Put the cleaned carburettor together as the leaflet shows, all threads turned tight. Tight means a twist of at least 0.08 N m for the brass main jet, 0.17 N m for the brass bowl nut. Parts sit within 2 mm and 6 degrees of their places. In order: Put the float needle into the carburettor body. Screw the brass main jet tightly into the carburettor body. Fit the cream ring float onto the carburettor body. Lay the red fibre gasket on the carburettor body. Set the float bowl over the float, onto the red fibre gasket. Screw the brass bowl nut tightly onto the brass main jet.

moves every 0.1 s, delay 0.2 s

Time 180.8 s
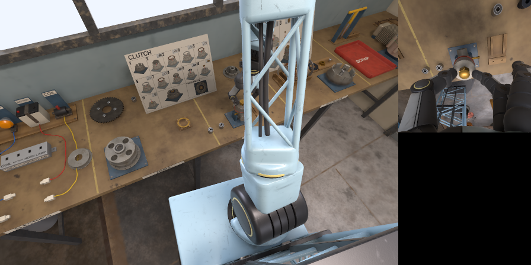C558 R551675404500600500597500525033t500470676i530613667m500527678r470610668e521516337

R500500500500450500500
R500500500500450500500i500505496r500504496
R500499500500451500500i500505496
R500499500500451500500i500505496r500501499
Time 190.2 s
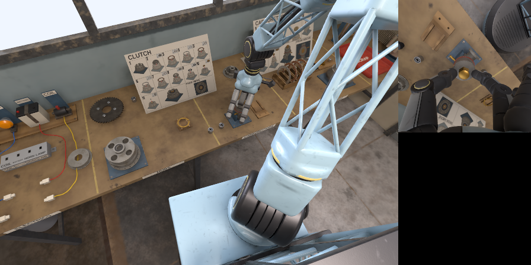C558 R551675404500600500459500409032t500471676i530624657m500526678r470624657e564516332

Rt500505500m500496500
Rt500505500m500495500
Rt500505500m500495500
Rt500500499m500495500
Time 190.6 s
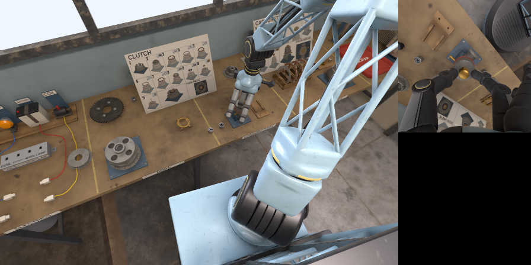C558 R551675404500600500458500409026t500474676i530624657m500524678r470624657e564516332

Rt500499500m500495500
Rt500506498i500500501m500494498
Rt500517494i500496504m500480491r500497503
Rt500526489i500493506m500466482r500493506
R500500500500503500500t500528488i500493506m500463479r500491508
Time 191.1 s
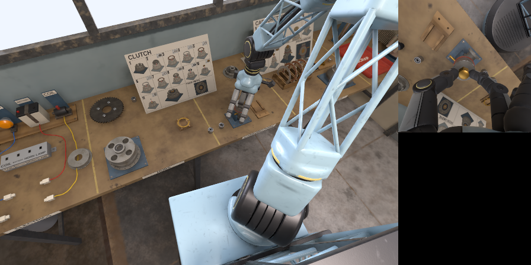C558 R551675403500600500458500409019t500476676i530624658m500519678r470624658e564516332

R499499500500518500500i500492506m500463479r500492506
R499499500500534500500i500492506r500491506
R499499500500544500500i500492506r500494504
R499499500500548500500i500492505r500498501
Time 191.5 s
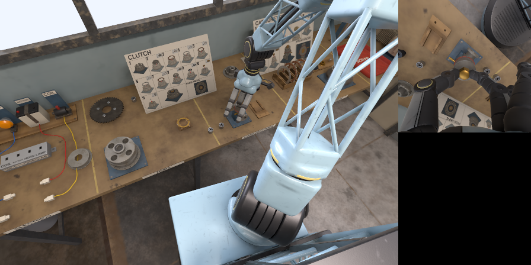C558 R551675404500600500436500423017t500478675i530614665m500518677r470610669e561515333

R500499500500549500500i500492505m500462479
R500499500500550500500i500492505
R500499500500549500500i500492504
R500499500500548501500
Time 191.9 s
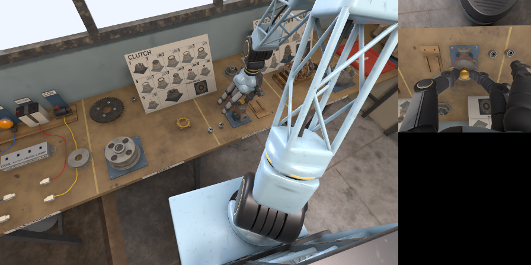C558 R551675404500600500403500477017t500478675i530606671m500518677r470603673e555514333

R500499500500548501500
R500499500499549500500i500496502r500505497
R500499500499549500500
R500499500500550500500
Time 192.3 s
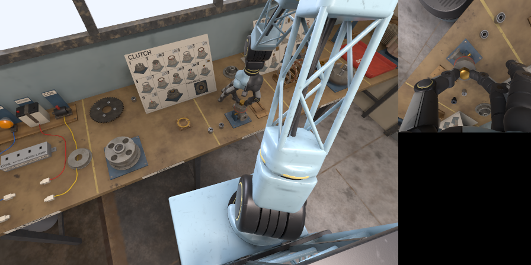C558 R551675404500600500417500556017t500478675i530598675m500519677r470603673e546514334

R501499500501550500500
R501499500500550501500
R501499500500550501500
R501499500500549500500
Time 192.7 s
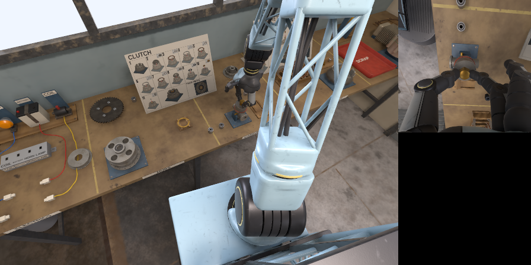C558 R551675404500600500478500598017t500478675i530596676m500519677r470607671e539514335

R501499500500549500500
R501499499500550500500
R501499499500550500500
R501500499500550500500
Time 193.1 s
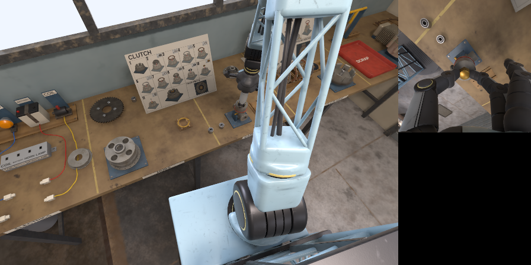C558 R551675404500600499550501586017t500478675i530595676m500519677r470607671e531515336

R501500499501550500500
R501499499500549500500
R501500499500549500500
R501500499500550500500
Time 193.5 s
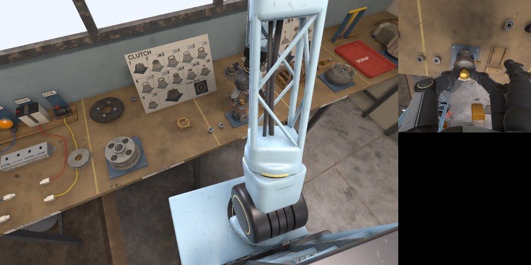C558 R551675404500600500593500537017t500478675i530595676m500519677r470607671e526516337

R500500498500550500500e474506502
R500500498500549500500
R500500498500540499500
R500500498499528500500
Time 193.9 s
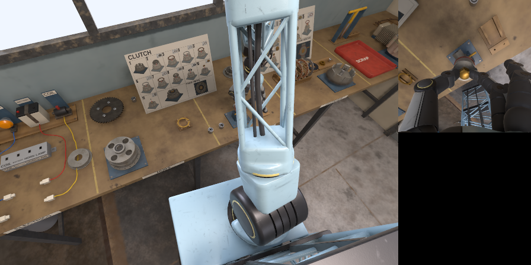C558 R551675404499600500594501465017t500478675i530595676m500519677r470607671e516518338

R500500499499521500500
R500500499500519500500
R500500498500513500500
hold
